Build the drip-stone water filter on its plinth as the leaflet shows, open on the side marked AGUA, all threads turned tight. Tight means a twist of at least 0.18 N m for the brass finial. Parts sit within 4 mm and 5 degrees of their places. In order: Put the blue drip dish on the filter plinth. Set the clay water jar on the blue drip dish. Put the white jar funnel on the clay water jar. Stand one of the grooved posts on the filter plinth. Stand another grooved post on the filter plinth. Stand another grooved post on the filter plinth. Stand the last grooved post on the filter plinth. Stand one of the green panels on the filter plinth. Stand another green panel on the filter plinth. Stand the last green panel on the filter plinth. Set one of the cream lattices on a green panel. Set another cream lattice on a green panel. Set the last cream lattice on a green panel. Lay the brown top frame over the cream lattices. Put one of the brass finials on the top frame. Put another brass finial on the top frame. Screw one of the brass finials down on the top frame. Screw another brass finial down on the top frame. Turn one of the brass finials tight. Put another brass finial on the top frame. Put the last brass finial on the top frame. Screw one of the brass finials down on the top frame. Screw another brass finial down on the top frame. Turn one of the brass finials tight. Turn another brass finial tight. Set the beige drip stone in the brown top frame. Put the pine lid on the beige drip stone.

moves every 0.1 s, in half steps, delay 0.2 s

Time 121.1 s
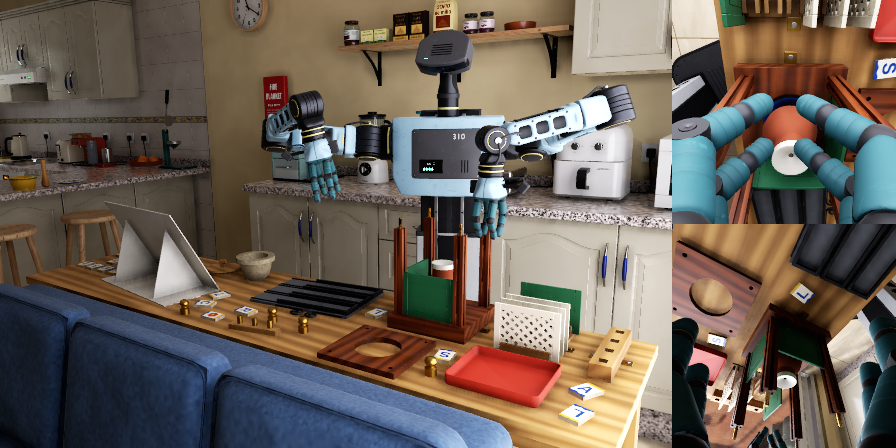C512 R493556613521598498510500600112t519434631i519566631m481566631r481434631e456523683 L593581592499600500442500419015t518516631i519485631m481485631r481516631e665508604

L618568499
L605578499
L578582501e552558539
L551574504e530548522
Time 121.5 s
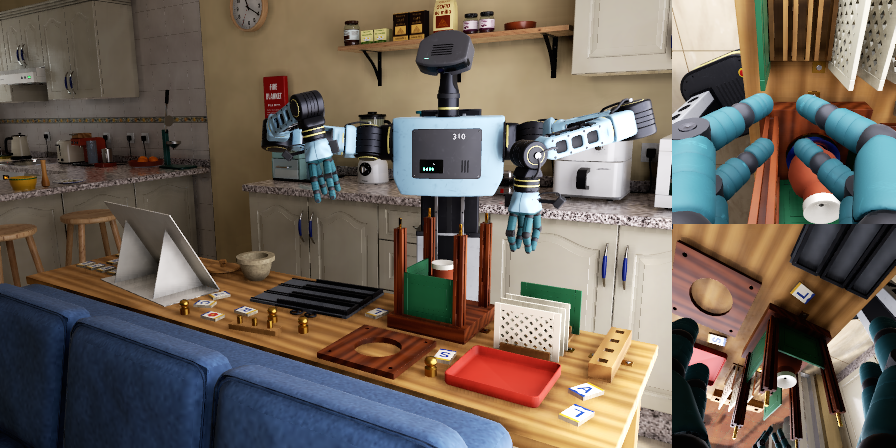C512 R493556613521598498510500600112t519434631i519566631m481566631r481434631e456523683 L613590591498600500441499419015t518516631i519485631m481485631r481516631e683516613

L527552503
hold
hold
hold
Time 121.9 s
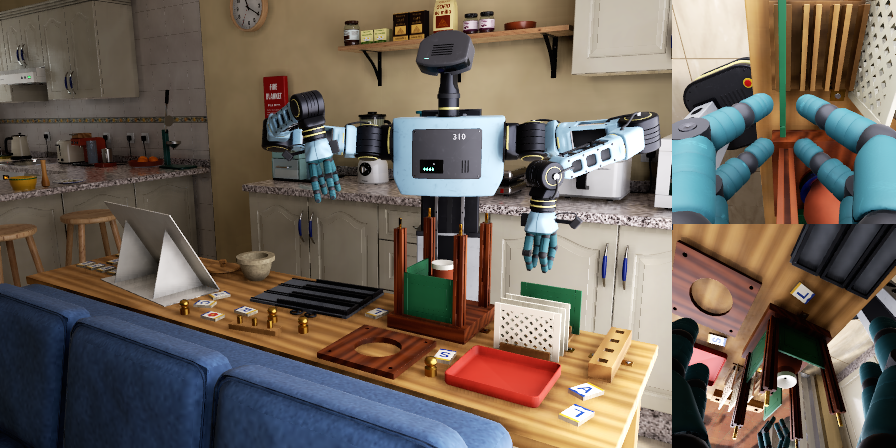C512 R493556613521598498510500600112t519434631i519566631m481566631r481434631e456523683 L622601591499600500441500419015t518516631i519485631m481485631r481516631e690525619

hold
L500514503499500498500
L498530501
L498546501
L498552501e487522485
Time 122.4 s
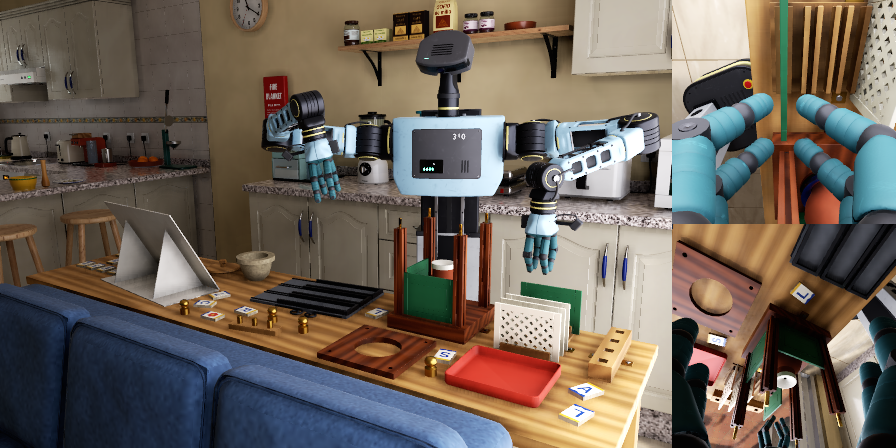C512 R493556613521598498510500600112t519434631i519566631m481566631r481434631e456523683 L622603591500600500441500419015t518516631i519485631m481485631r481516631e690525618

L500548503500498500500e490526488
L500542503t500496500i500505500m500505500r500495500e491520489
L501528502
L501516502t500496500i500505500m500505500r500495500
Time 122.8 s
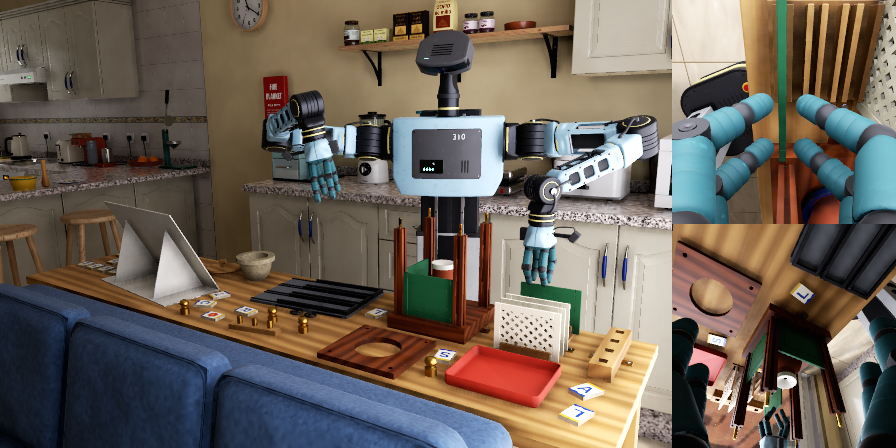C512 R493556613521598498510500600112t519434631i519566631m481566631r481434631e456523683 L621611591500600500441500419015t518516631i519485631m481485631r481516631e688528616

Lt500496500i500505500m500505500r500495500
Lt500496500i500505500m500505500r500495500
Lt500496500i500501500m500501500r500500499
Lt500497499i500507497m500507497r500493497
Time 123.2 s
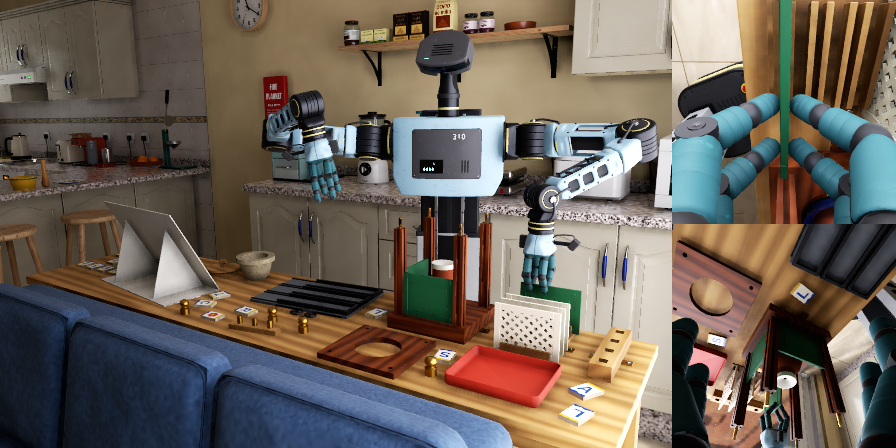C512 R493556613521598498510500600112t519434631i519566631m481566631r481434631e456523683 L622615591500600500442500419005t518511631i519490631m481490631r481510631e687529615

Lt500493496i500514493m500514493r500485493
Lt500489494i500520489m500520489r500480490
L501486502m500519490
L500462503
L498434501500490500500i500518491
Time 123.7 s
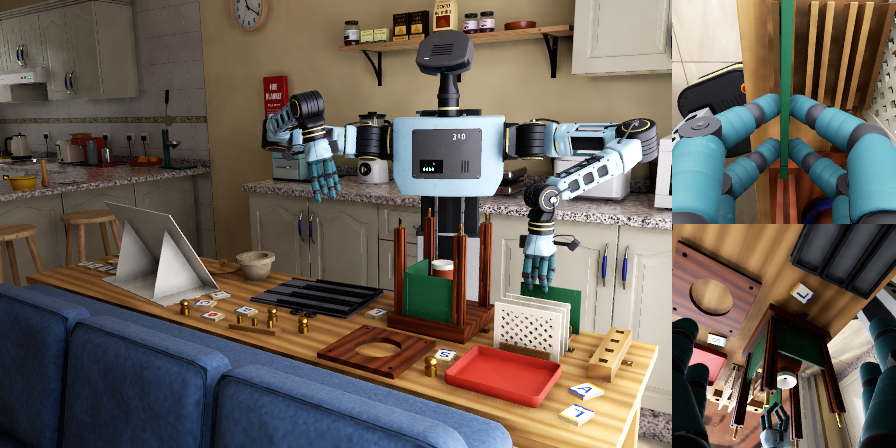C512 R493556613521598498510500600112t519434631i519566631m481566631r481434631e456523683 L622615591500600500442500419001t518509630i519492631m481492631r481509631e688529615

L497412500500474500500
L492400497500456500500
L485394492500446500500
L474394485500442500500
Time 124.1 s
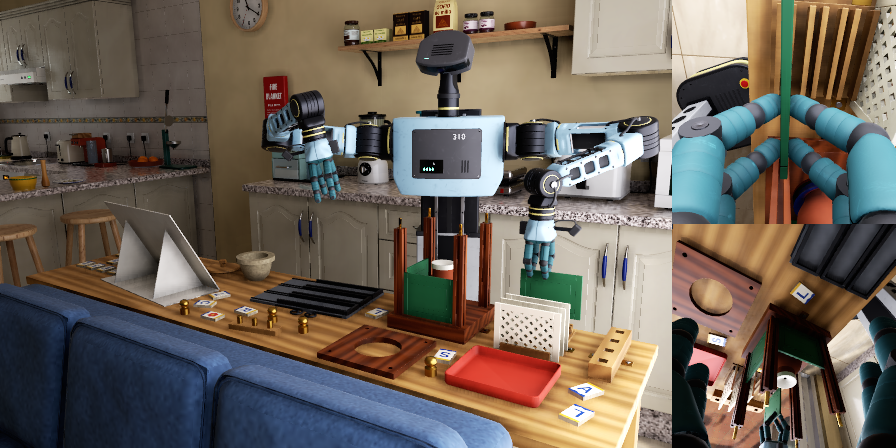C512 R493556613521598498510500600112t519434631i519566631m481566631r481434631e456523683 L621604591500600500449500414000t518509630i519492631m481492631r481509631e689527617

L465398480502442499500e472458477
L455404475502442499500e458452467
L447408472500442500500e450450464
L440412470500442500500e445450463
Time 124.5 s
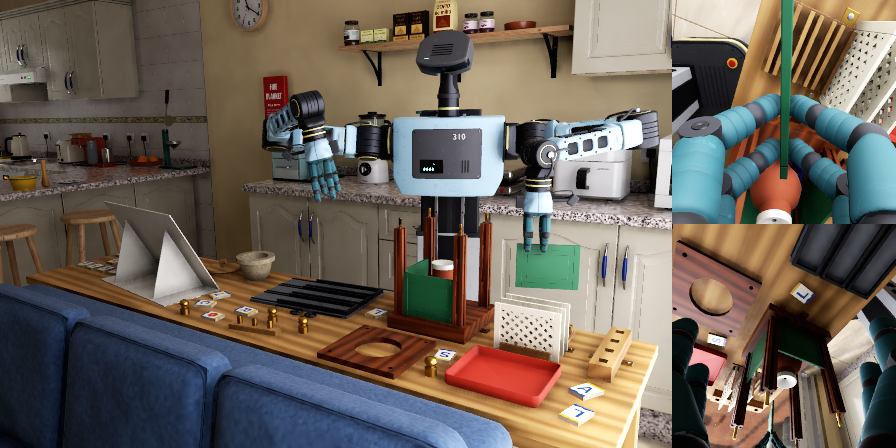C512 R493556613521598498510500600112t519434631i519566631m481566631r481434631e456523683 L617587588500600500479500402000t518509630i519492631m481492631r481509631e688523617

L437416473500444500500
L432416477500444500500
L432416485500442500500
L429416495498442501500
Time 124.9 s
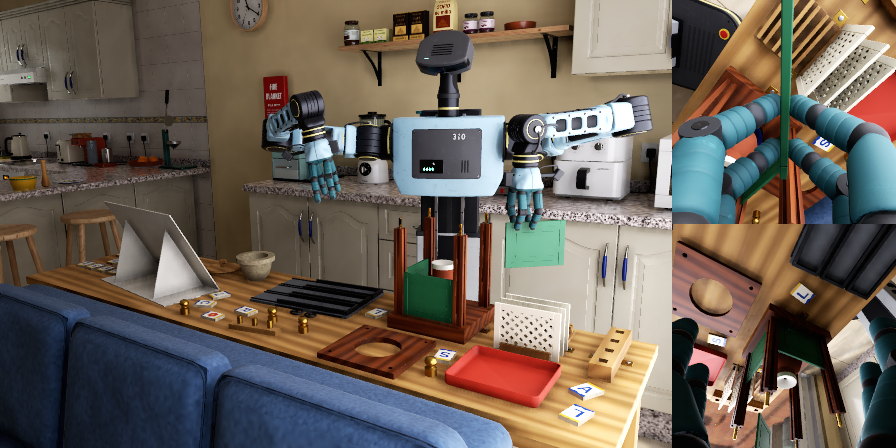C512 R493556613521598498510500600112t519434631i519566631m481566631r481434631e456523683 L607572583501600500513500401000t518509630i519492631m481492631r481509631e680514611

L429416503498442501500
L430418513498444501500e434446491
L430418520501444502500
L431422528501444502500
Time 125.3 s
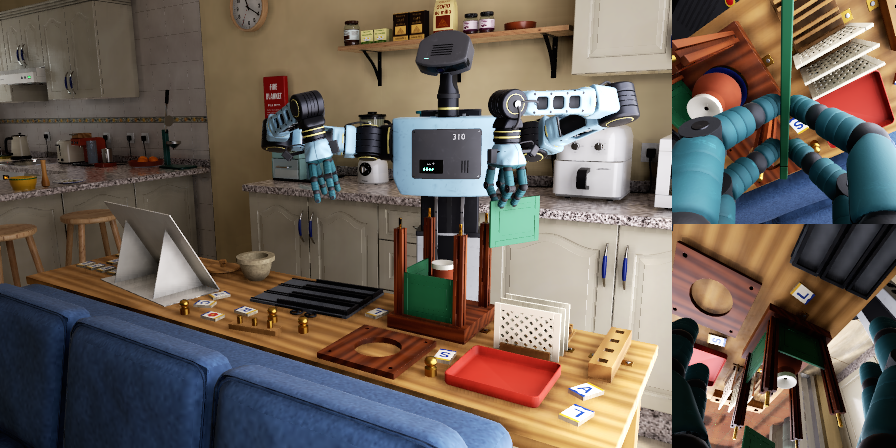C512 R493556613521598498510500600112t519434631i519566631m481566631r481434631e456523683 L596560581501600500541500409000t518509630i519492631m481492631r481509631e669507606

L430424532501444502500
L435444529498450501500
L450478525498460501500
L469502516498472501500
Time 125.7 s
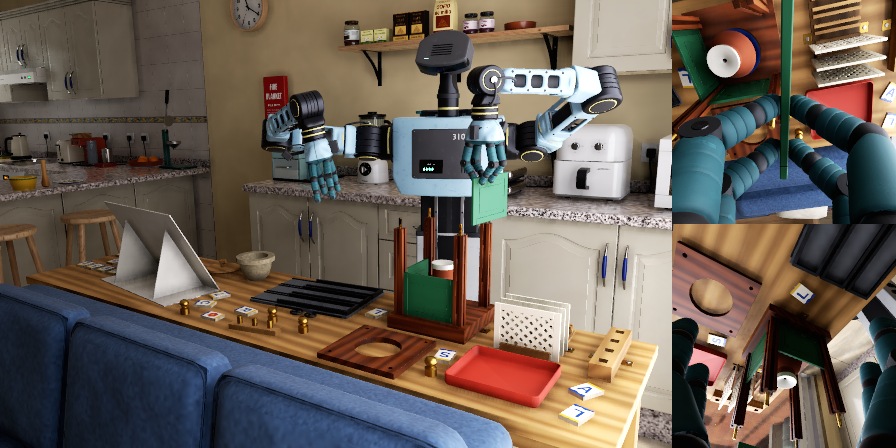C512 R493556613521598498510500600112t519434631i519566631m481566631r481434631e456523683 L583545586501600500571500430000t518509630i519492631m481492631r481509631e657498606

hold
hold
hold
hold
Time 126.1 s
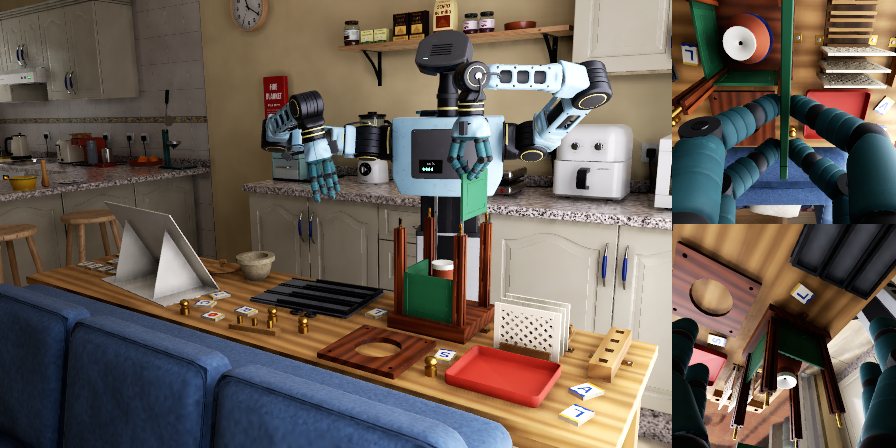C512 R493556613521598498510500600112t519434631i519566631m481566631r481434631e456523683 L577544588501600500581499442000t518509630i519492631m481492631r481509631e651495606

hold
L503510503501500502500
L503520503503500503500
L504532502e505508496
L503536500
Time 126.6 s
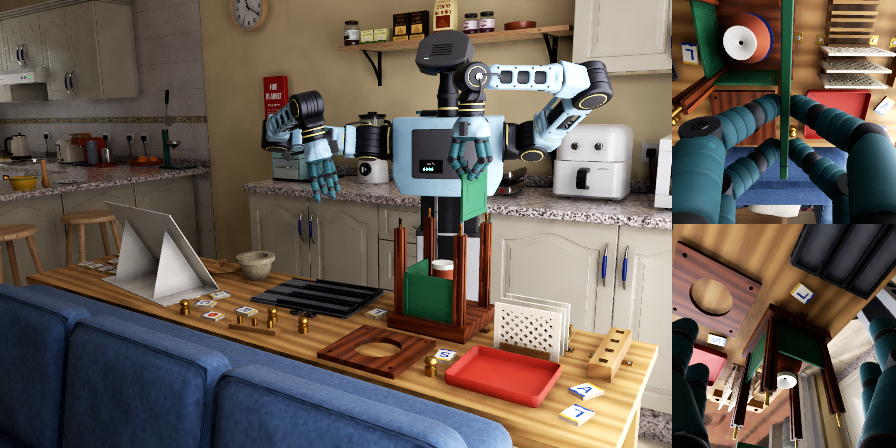C512 R493556613521598498510500600112t519434631i519566631m481566631r481434631e456523683 L577544588500600500581500442000t518509630i519492631m481492631r481509631e652495606

L503534500
L503526503
L503520503
L504518502
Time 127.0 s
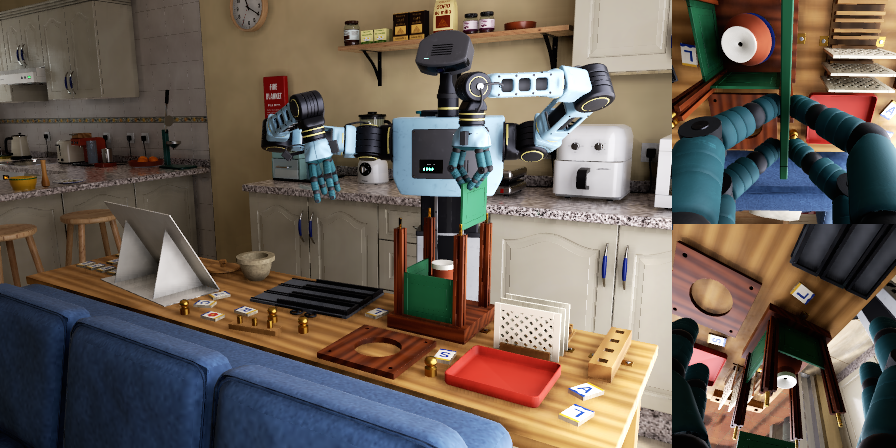C512 R493556613521598498510500600112t519434631i519566631m481566631r481434631e456523683 L577550588499600501581501442000t518509630i519492631m481492631r481509631e652497605

hold
hold
hold
hold
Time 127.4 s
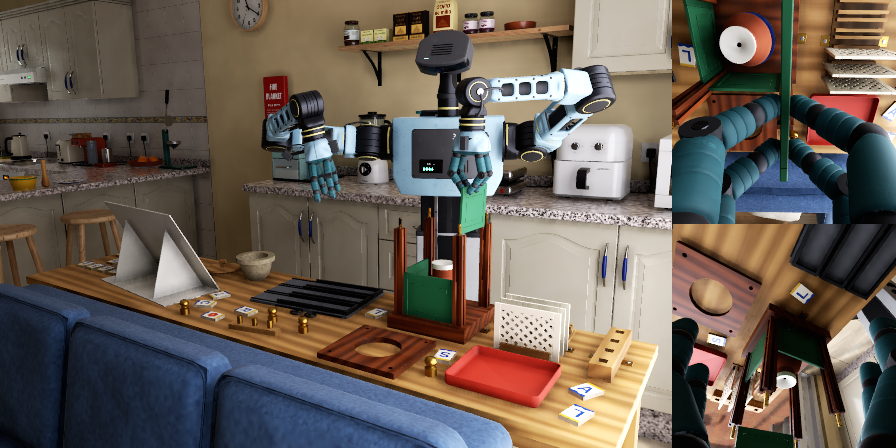C512 R493556613521598498510500600112t519434631i519566631m481566631r481434631e456523683 L577552588499600500581501442000t518509630i519492631m481492630r481508630e653498604

hold
hold
L501496502
L501486502
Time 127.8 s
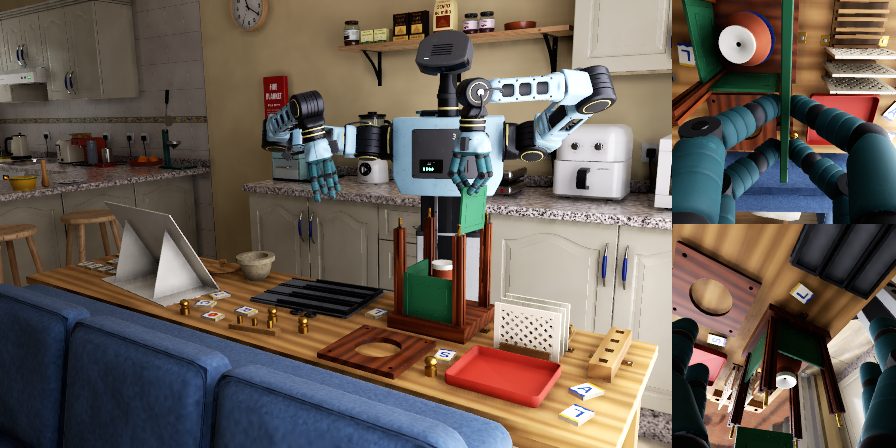C512 R493556613521598498510500600112t519434631i519566631m481566631r481434631e456523683 L577553588498600500581501442000t518509630i519492631m481492630r481508630e653498604

L501476502
L503470503
L503476503
L503486503
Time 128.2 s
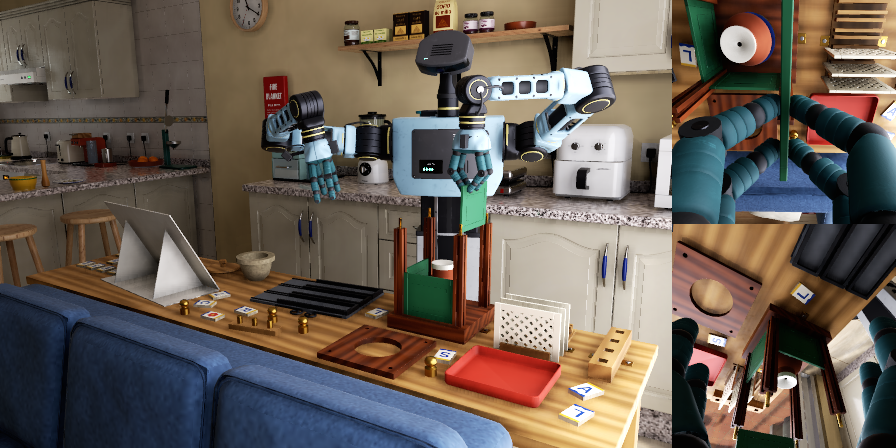C512 R493557612521598498510500600112t519434631i519566631m481566631r481434631e456523683 L577551588499600501581501442000t518509630i519492631m481492631r481508630e653498605

hold
hold
hold
L505502503503500497500
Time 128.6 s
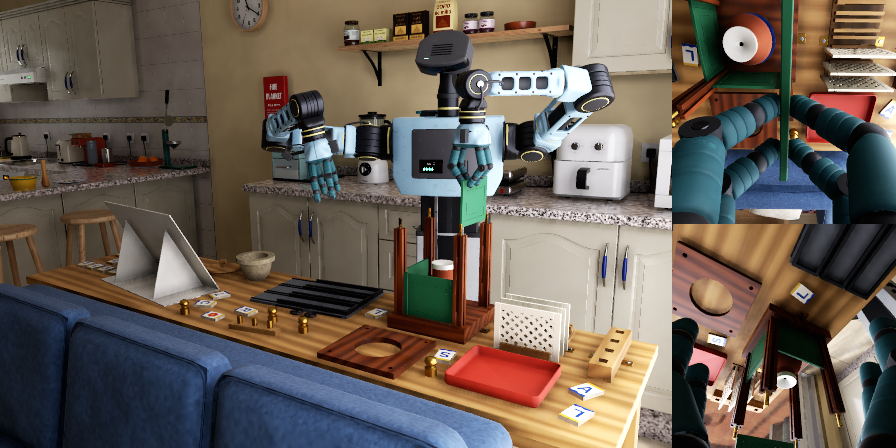C512 R493556613521598498510500600112t519434631i519566631m481566631r481434631e456523683 L577548588499600501581501442000t518509630i519492631m481492631r481508630e652497605

L508506503503500495500
L508512503
L505516503
L504518502
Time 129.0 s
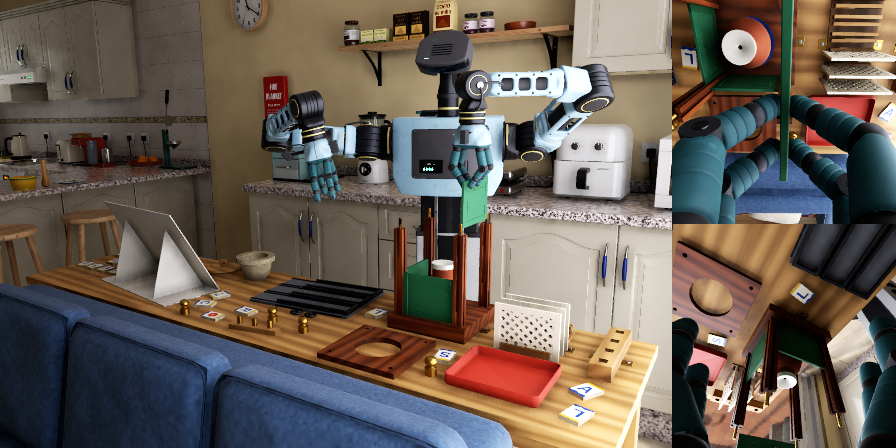C512 R493556613521598498510500600112t519434631i519566631m481566631r481434631e456523683 L578549588501600502581501442000t518509630i519492631m481492631r481508630e652497605

L504518502
L504518502e499502498
L503516503
L501510502
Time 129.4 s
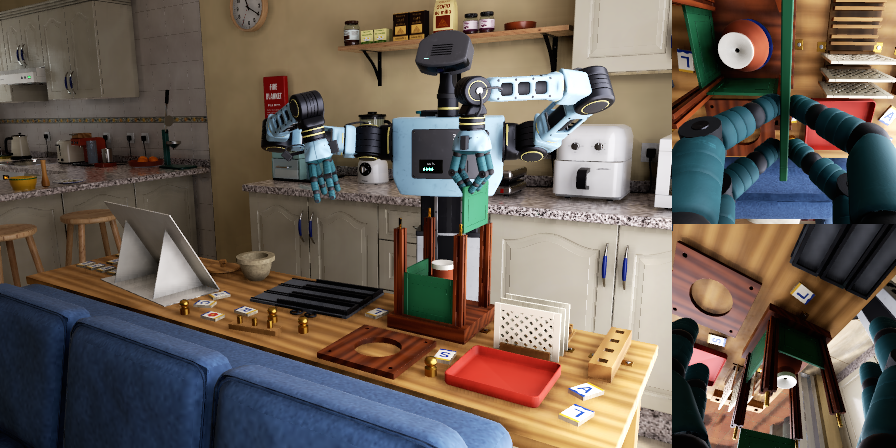C512 R493556613521598498510500600112t519434631i519566631m481566631r481434631e456523683 L578552588501600503581500442000t518509630i519492631m481492631r481508630e652498604

L501506502
hold
hold
hold
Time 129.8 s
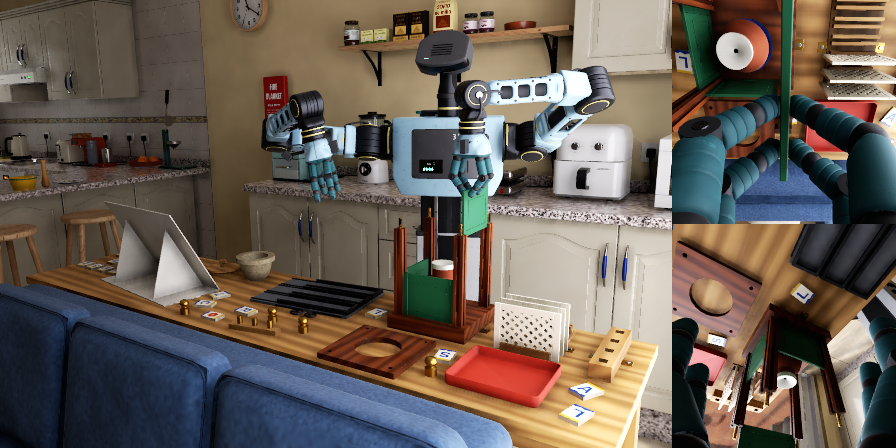C512 R493556613521598498510500600112t519434631i519566631m481566631r481434631e456523683 L578554588501600502581500442000t518509630i519492631m481492631r481508630e652498604

L504518502
L503542500501498502500r500483491
L503572500
L503596500e498534483
L503610500501500502500e494538481
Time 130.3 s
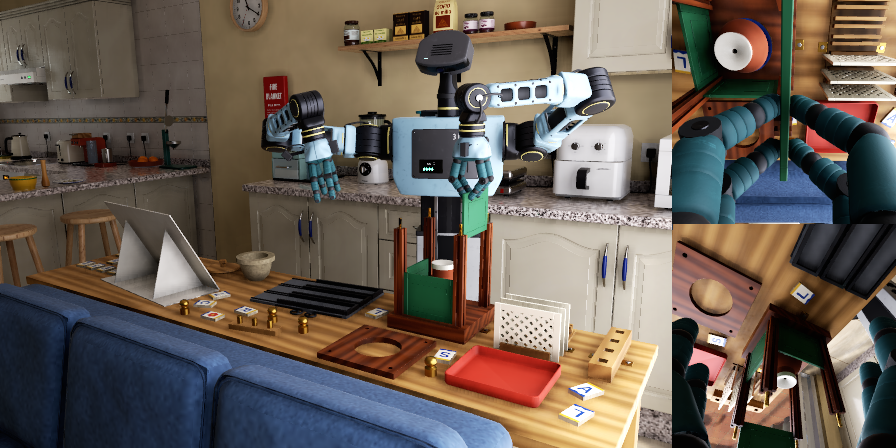C512 R493556613521598498510500600112t519434631i519566631m481566631r481434631e456523683 L578557588501600502582500442000t518509630i519492631m481492631r481508630e652499603

L501616502503500503500e494540481
L501616502e493548480
L504618502e491548481
L504618502501500504500e487550482
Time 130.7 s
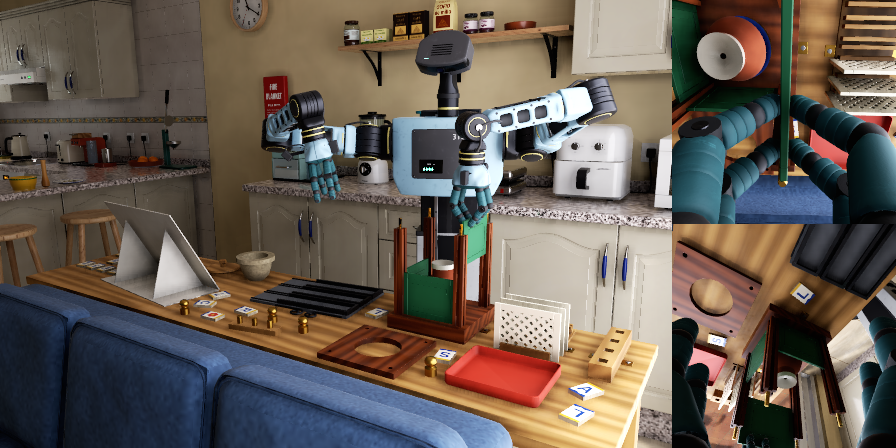C512 R493556613521598498510500600112t519434631i519566631m481566631r481434631e456523683 L578574588501600504582502443000t518509630i519492631m481492631r481508630e652505600

L503616500
L503602500
L503584500500498503500
L504562502
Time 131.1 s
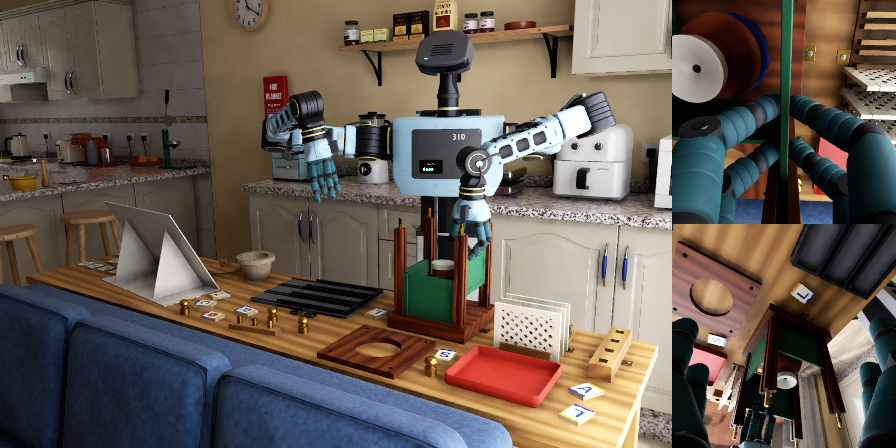C512 R493556613521598498510500600112t519434631i519566631m481566631r481434631e456523683 L578594588499600505582504443000t518509630i519492631m481492631r481508630e650513597

L503542503
L501524502
L501510502500500500500
hold
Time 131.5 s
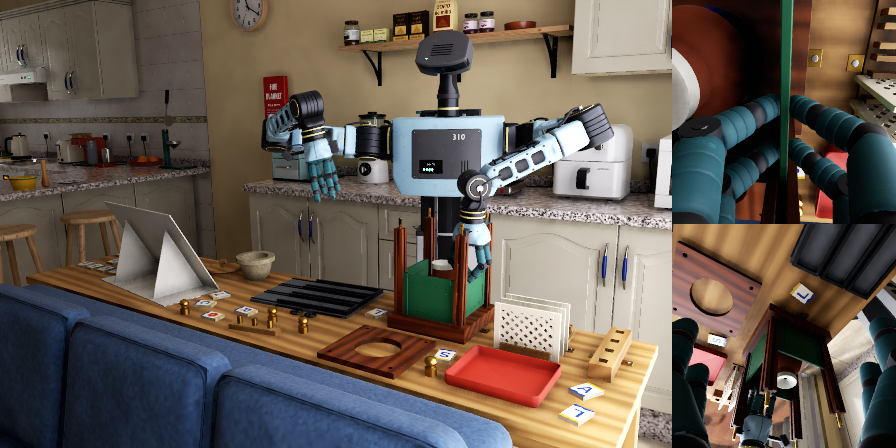C512 R493556613521598498510500600112t519434631i519566631m481566631r481434631e456523683 L578606588498600505582505443000t518509630i519492631m481492631r481508630e648520596

hold
L503498500t500492496i500514493m500514493r500487494
Lt500497499i500505498m500505498r500495498
L503496500t500501500i500499500m500499500r500501500
L503494503t500503500i500497500m500497500r500503500
L503494503t500504500i500496500m500496500r500504500
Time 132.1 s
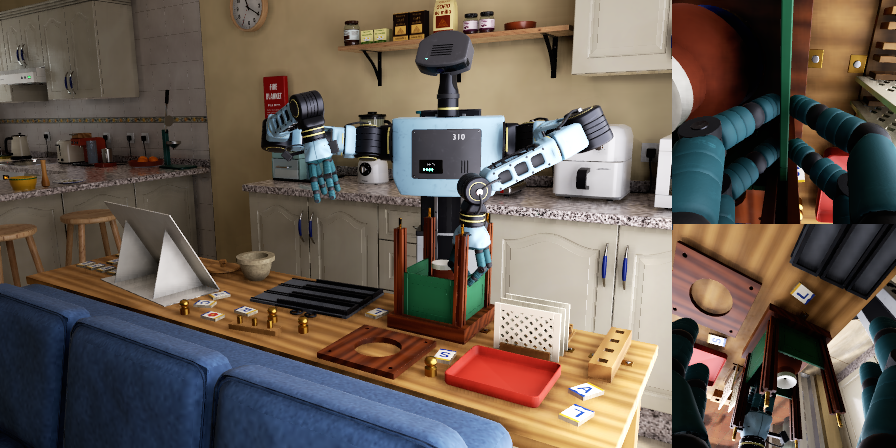C512 R493556613521598498510500600112t519434631i519566631m481566631r481434631e456523683 L578607587498600505582504443001t518509630i519492631m481491631r481509631e648520595

L501488502
L501472502i500497500m500497500r500503500
L503448500i500497500e508472506
L503422500500502500500t500501500m500498500e512458511
